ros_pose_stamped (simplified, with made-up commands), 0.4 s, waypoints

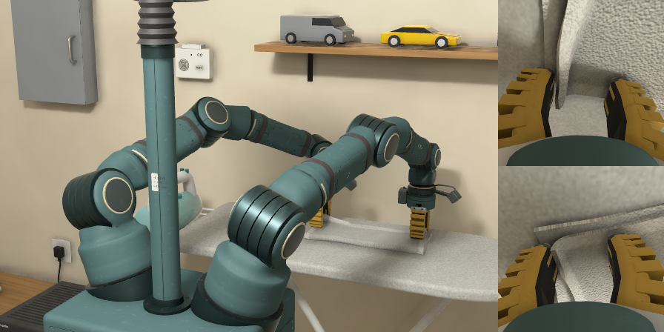R 724 -312 905, 0 0 -100, -100 -5 0, 46. L 708 -49 909, 17 1 -98, -98 -4 -17, 46. Camera -1028 -663 1521, 87 42 -25, 43 -90 -1
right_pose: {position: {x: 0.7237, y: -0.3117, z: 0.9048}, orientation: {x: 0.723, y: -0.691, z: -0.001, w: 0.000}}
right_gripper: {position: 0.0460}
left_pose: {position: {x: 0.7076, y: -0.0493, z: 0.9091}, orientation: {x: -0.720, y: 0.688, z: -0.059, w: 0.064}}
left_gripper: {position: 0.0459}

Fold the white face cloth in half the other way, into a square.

right_pose: {position: {x: 0.7238, y: -0.3118, z: 0.9332}, orientation: {x: 0.738, y: -0.675, z: -0.001, w: 0.000}}
right_gripper: {position: 0.0443}
left_pose: {position: {x: 0.7098, y: -0.0456, z: 0.9403}, orientation: {x: -0.721, y: 0.688, z: -0.059, w: 0.064}}
left_gripper: {position: 0.0442}
